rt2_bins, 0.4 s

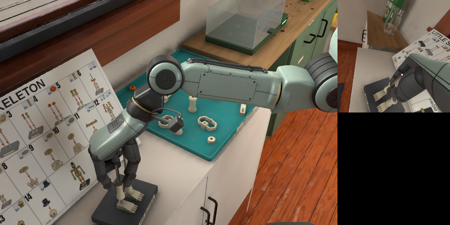R 502 350 105, -9 10 -99, 67 75 1, 5, tips 20 39 149, 22 71 151, 8 54 76, -14 52 68. Camera 165 718 694, 38 -68 -63, -87 -49 0

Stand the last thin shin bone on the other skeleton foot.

0 128 128 113 128 128 128 255 128 128 128 128 128 128 128 128 128 128 128 128
